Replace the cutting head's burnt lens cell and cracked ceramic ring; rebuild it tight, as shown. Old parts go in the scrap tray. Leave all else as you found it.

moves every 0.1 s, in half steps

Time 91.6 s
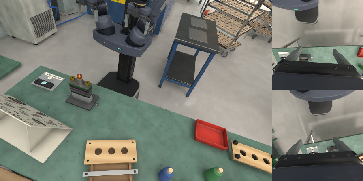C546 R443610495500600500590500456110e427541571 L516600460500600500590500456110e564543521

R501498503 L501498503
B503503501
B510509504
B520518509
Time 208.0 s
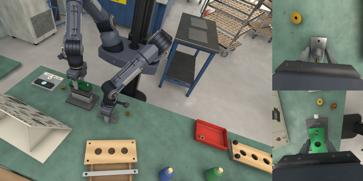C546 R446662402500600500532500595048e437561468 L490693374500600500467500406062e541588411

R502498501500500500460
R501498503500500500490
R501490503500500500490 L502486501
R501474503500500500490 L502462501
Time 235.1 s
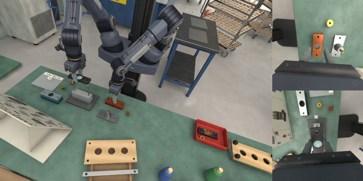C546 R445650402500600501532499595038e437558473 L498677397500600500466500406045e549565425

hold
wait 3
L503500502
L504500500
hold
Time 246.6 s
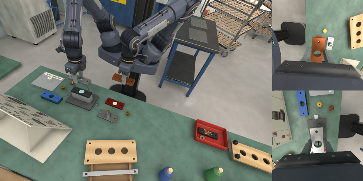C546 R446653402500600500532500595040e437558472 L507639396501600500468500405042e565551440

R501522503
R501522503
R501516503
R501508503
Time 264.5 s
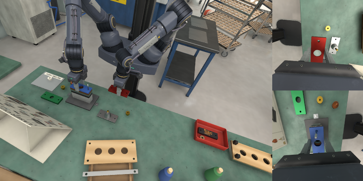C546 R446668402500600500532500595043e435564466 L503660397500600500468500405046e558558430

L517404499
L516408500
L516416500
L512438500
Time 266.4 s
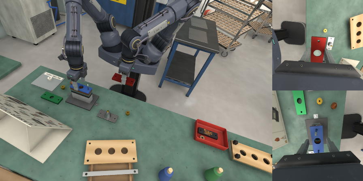C546 R446662402500600500532500595060e436561468 L507639396500600500469500405046e566551439

R495420501 L439496507
R486436501 L414496511
R462466498 L400498510
R429492497 L393500510
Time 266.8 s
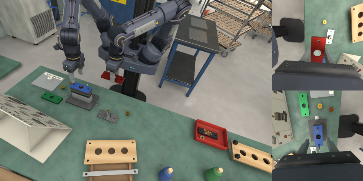C546 R442649402500600500532500595060e435558473 L491638398500600500469500405046e554554435

R409514496 L392502512
R402530496 L392504512
R407540495 L395508511
R413546496499502502500 L399514511
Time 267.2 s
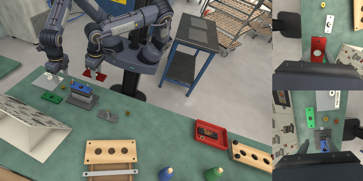C546 R422654401501600500532499595060e428563472 L467640399500600500469501405046e536562432

R418554497 L408522512
R423564495 L419532509
R435572495 L443538505
R454576498500502500500 L477536503
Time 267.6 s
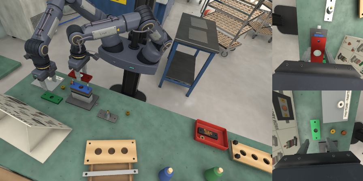C546 R406668399500600500532500595060e421573468 L450646401501600500469501405046e521572432

R474570500 L499524502
R490554501
R500528500
hold
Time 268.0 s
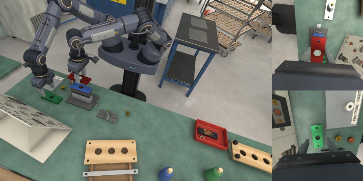C546 R402680399501600500533499594060e418580464 L449650401500600500469500405046e520573431

hold
L502498501
hold
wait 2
L506498501
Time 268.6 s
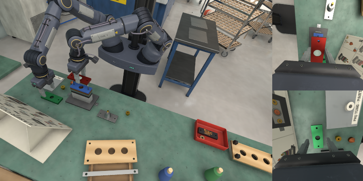C546 R402680399500600500533500594060e418580464 L449650401500600500469500405046e520574431

R504498500
hold
hold
hold
R502514501 L502506501
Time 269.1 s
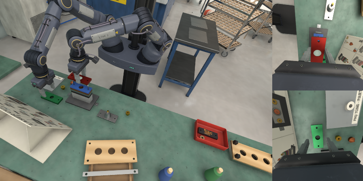C546 R402680399500600500533500594060e418580464 L450650401500600500469500405046e520573431

R502532501 L502514501500502500500
R502548501 L502518501
R503552502 L502516501
R503544502 L503520502
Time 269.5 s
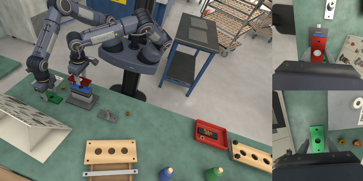C546 R402689399501600500533499594060e417585461 L449653401500600500468500405046e519575431

R502528501 L504524500
R502512501 L504520500
L502512501
L501504503
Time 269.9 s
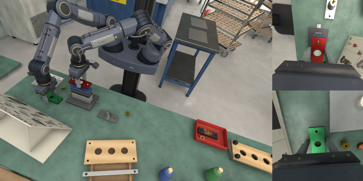C546 R402693399500600500533499594060e417587460 L450658401500600500468500405046e519576430

R502496501
hold
hold
R502498501500498500460
R502498501500498500460
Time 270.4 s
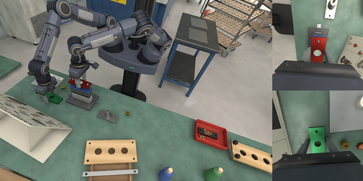C546 R402693399500600500533500594060e417587460 L449658401500600500468500405046e519576430

R503498502499500502460
hold
R502498501500500500460
R502498501500500500490
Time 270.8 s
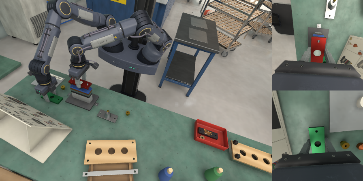C546 R403693399500600500533500595048e417587460 L449658401500600500468500405046e519576430

R502490501500500500490 L503510502
R502476501500500500490 L503532502
R498452503 L503540502
R494426513 L502526501
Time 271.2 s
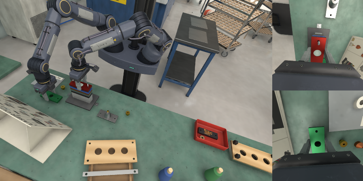C546 R402689399500600500533500594048e417584462 L449664401500600500468500405046e518578429

R486406522 L503510502
R482396529 L503502502
R480396530
R478398531500498500500
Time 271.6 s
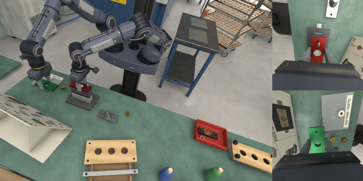C546 R398668404500600500533500595048e418573471 L450665401500600500468500405046e518579429

R477396533
R476396535
R476400535
R476412535
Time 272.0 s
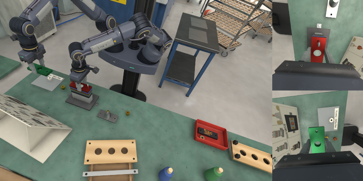C546 R393647411500600500532500595048e419563481 L450665401500600500468500405046e518579429

R480434530
R487466520
R494488513
hold
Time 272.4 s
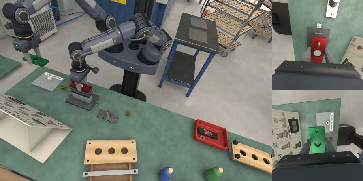C546 R389639416500600500532500595048e420560486 L450665401500600501468500405046e518579429

hold
R502498501500498500500
hold
hold
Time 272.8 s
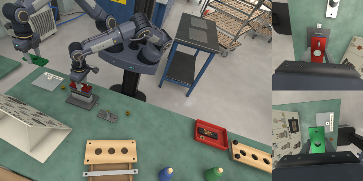C546 R389639416500600500531500595048e420560486 L450665401500600500468500405046e518579429

L502502501500500500516
hold
hold
hold
hold
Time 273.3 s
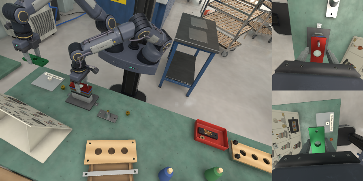C546 R389639416500600500531500595048e420561486 L449666401500600501468501405062e518579428

hold
L503486502
L503466502
R514496499 L502442501
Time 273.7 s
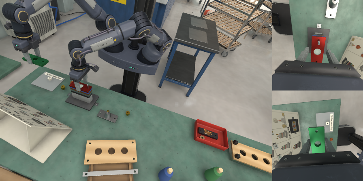C546 R389639416500600500531500595048e420560486 L450661401500600501468501405062e518578429

R536496494 L502426501
R562494486 L512428496
R587494480 L527450486
R603496476 L547478470
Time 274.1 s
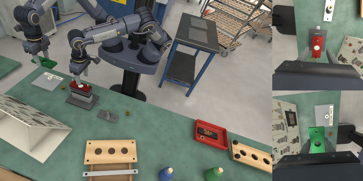C546 R403638413500600500531500595048e423558486 L453649399500600500468500405062e522573431

R604498475 L567502456
R606500476 L582520447
R605504477 L583530448
R606508476 L582536447
